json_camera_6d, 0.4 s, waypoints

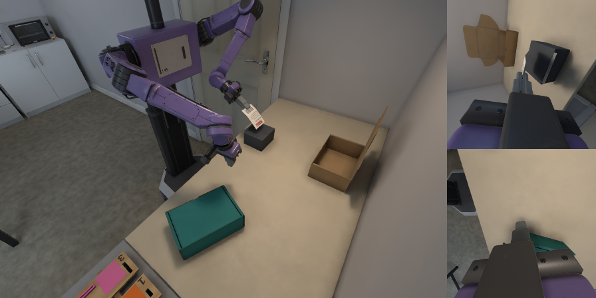R 29 50 804, 21 56 80, 81 36 -46, 0. L 113 -204 1021, 69 72 -10, -33 44 84, 0. Base. Camera 725, -6 -73 -68
{"right": {"position": [0.029, 0.050, 0.804], "rotation": [0.551, -0.744, 0.378, 0.808, 0.365, -0.462], "gripper": 0.000}, "left": {"position": [0.113, -0.204, 1.021], "rotation": [-0.643, 0.545, -0.538, -0.332, 0.435, 0.837], "gripper": 0.000}, "base": [0.000, 0.000, 0.000]}

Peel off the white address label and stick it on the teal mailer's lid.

{"right": {"position": [0.028, 0.052, 0.803], "rotation": [0.552, -0.744, 0.377, 0.808, 0.365, -0.462], "gripper": 0.000}, "left": {"position": [0.114, -0.203, 1.021], "rotation": [-0.647, 0.544, -0.535, -0.329, 0.433, 0.839], "gripper": 0.000}, "base": [0.054, -0.003, -0.120]}
